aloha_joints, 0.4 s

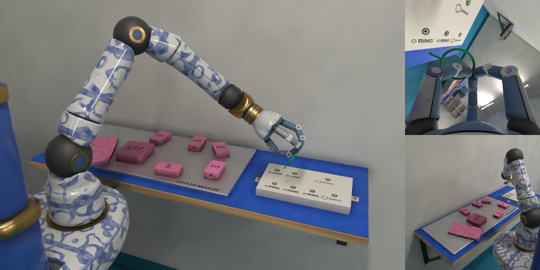R joints 22 32 -24 102 -79 38 117, 383 -521 138, -12 -87 -47, 1 -48 88, 3, tips 0 -10 133, 8 5 132, -7 5 133. Torso joints 424. Base. Camera -583 -606 584, 85 33 -40, 36 -93 0
[0.385, 0.557, -0.420, 1.785, -1.377, 0.662, 2.038, 0.02, 0.000, -0.010, 0.133, 0.008, 0.005, 0.132, -0.007, 0.005, 0.133, 0.424, 0.000, 0.000, 0.000]

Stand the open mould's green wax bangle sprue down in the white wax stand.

[0.501, 0.837, -0.519, 1.572, -1.647, 0.546, 2.384, 0.00, 0.000, -0.006, 0.131, 0.008, 0.002, 0.131, -0.006, 0.002, 0.131, 0.424, 0.000, 0.000, 0.000]
